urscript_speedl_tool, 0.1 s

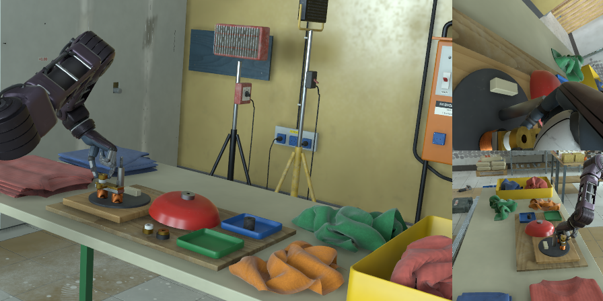R -292 404 1538, 6 97 -25, 98 0 22, 11, tips 12 22 104, 14 54 106, 6 37 53, -9 35 47, -18 35 43. Base. Camera 505, 2 20 98, 100 -7 0

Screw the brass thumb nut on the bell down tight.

speedl(in_tool([-0.003, -0.003, -0.001, 0.00, 0.04, -0.08]), a=5)
rq_move(255)
set_thumb([-0.004, -0.027, 0.010])
set_index([-0.004, 0.027, 0.008])
set_middle([0.000, 0.000, 0.000])
set_ring([0.000, 0.000, 0.000])
set_little([0.000, 0.000, 0.000])
set_base([0.000, 0.000, 0.00])
